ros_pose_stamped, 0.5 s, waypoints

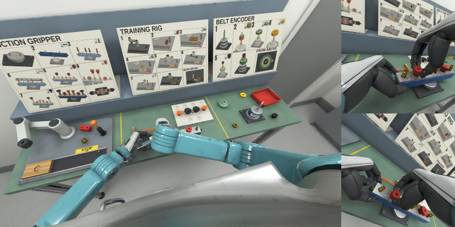R 368 -45 83, 1 1 -100, 98 -19 1, 18, tips 9 31 123, 22 63 125, 4 63 125. L 368 4 45, 0 -79 -62, -100 -1 0, 17, tips 15 -25 124, 14 -69 125, 6 -45 63. Base. Head -14 54. Camera 106 -17 615, 56 -14 -81, -25 -97 0
right_pose: {position: {x: 0.3678, y: -0.0449, z: 0.0834}, orientation: {x: -0.771, y: -0.637, z: -0.004, w: 0.000}}
right_gripper: {position: 0.0178}
right_thumb: {thumb_x: 0.0095, thumb_y: 0.0306, thumb_z: 0.1233}
right_index: {index_x: 0.0218, index_y: 0.0634, index_z: 0.1248}
right_middle: {middle_x: 0.0035, middle_y: 0.0634, middle_z: 0.1247}
left_pose: {position: {x: 0.3677, y: 0.0040, z: 0.0451}, orientation: {x: 0.638, y: -0.633, z: 0.310, w: 0.310}}
left_gripper: {position: 0.0166}
left_thumb: {thumb_x: 0.0150, thumb_y: -0.0255, thumb_z: 0.1238}
left_index: {index_x: 0.0144, index_y: -0.0695, index_z: 0.1252}
left_middle: {middle_x: 0.0064, middle_y: -0.0448, middle_z: 0.0627}
base: {forward: 0.0000, left: 0.0000, turn_left: 0.000}
head: {pan: -0.250, tilt: 0.950}

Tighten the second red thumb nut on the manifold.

right_pose: {position: {x: 0.3669, y: -0.0452, z: 0.0831}, orientation: {x: -0.773, y: -0.634, z: -0.003, w: -0.001}}
right_gripper: {position: 0.0045}
right_thumb: {thumb_x: 0.0123, thumb_y: 0.0333, thumb_z: 0.1230}
right_index: {index_x: 0.0216, index_y: 0.0625, index_z: 0.1244}
right_middle: {middle_x: 0.0042, middle_y: 0.0626, middle_z: 0.1248}
left_pose: {position: {x: 0.3670, y: 0.0045, z: 0.0455}, orientation: {x: 0.638, y: -0.633, z: 0.308, w: 0.311}}
left_gripper: {position: 0.0012}
left_thumb: {thumb_x: 0.0185, thumb_y: -0.0605, thumb_z: 0.1098}
left_index: {index_x: 0.0210, index_y: -0.0331, index_z: 0.1094}
left_middle: {middle_x: 0.0064, middle_y: -0.0449, middle_z: 0.0627}
base: {forward: -0.0006, left: 0.0003, turn_left: 0.001}
